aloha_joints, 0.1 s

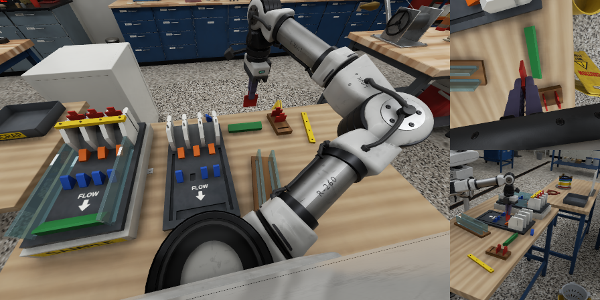R joints 70 110 -76 89 -70 103 -66, 719 -199 204, 1 0 -100, 100 -1 1, 4. Torso joints 523. Base. Head -10 52. Camera 244 -14 509, 61 -11 -78, -18 -98 0
[1.229, 1.913, -1.330, 1.551, -1.225, 1.798, -1.159, 0.04, 0.523, 0.000, 0.000, 0.000, -0.182, 0.899]

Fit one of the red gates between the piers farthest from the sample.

[1.154, 1.928, -1.327, 1.619, -1.191, 1.773, -1.014, 0.00, 0.523, 0.000, 0.000, 0.000, -0.182, 0.899]
